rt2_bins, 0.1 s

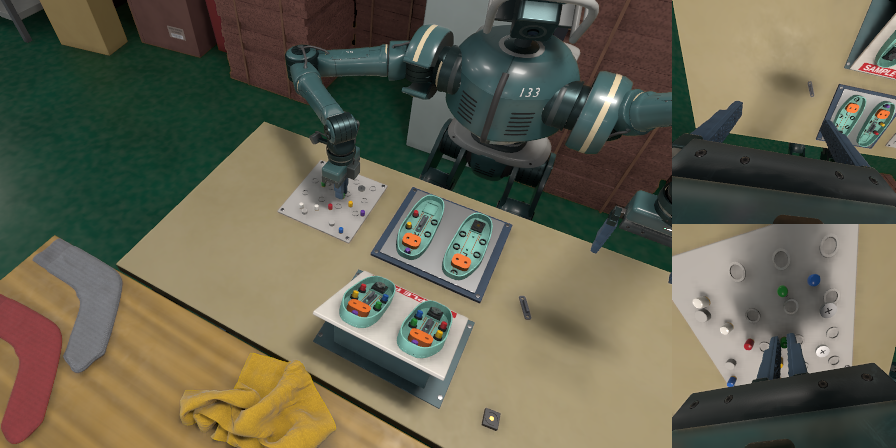R 388 -269 27, -1 0 -100, -100 -3 1, 10. L 471 342 271, -1 -1 -100, 0 -100 1, 110. Base. Camera 1094 148 897, -54 -33 -77, -52 86 -1

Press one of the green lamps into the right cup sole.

0 128 129 134 128 128 128 254 128 128 128 128 128 128 0 128 128 128
